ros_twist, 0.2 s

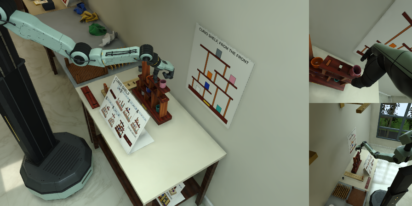R 785 337 1127, -1 1 -100, 68 74 0, 52, tips 20 8 149, 20 105 150, 8 53 89, -13 48 79. Base. Camera 1157 -763 2111, -25 65 -72, 92 39 4

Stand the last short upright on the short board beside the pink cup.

twist: {linear: {x: -0.080, y: 0.008, z: 0.067}, angular: {x: 0.00, y: 0.00, z: -0.25}}
gripper: {position: 0.052}
thumb: {thumb_x: 0.000, thumb_y: 0.000, thumb_z: 0.000}
index: {index_x: 0.000, index_y: 0.000, index_z: 0.000}
middle: {middle_x: 0.000, middle_y: 0.000, middle_z: 0.000}
ring: {ring_x: 0.000, ring_y: 0.000, ring_z: 0.000}
cmd_vel: {linear: {x: 0.000, y: 0.000}, angular: {z: 0.00}}
